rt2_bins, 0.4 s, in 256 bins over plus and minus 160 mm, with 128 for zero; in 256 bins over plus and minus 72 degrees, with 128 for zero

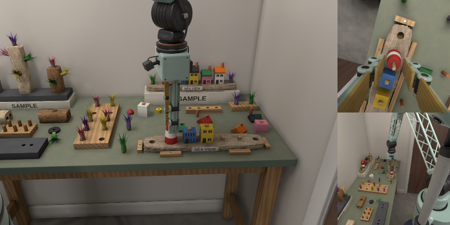R 649 -61 102, 0 0 -100, 60 80 0, 45. Base. Camera 55 -567 544, 67 58 -46, 66 -76 -1

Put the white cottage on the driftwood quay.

0 128 128 143 128 128 128 185 128 128 128
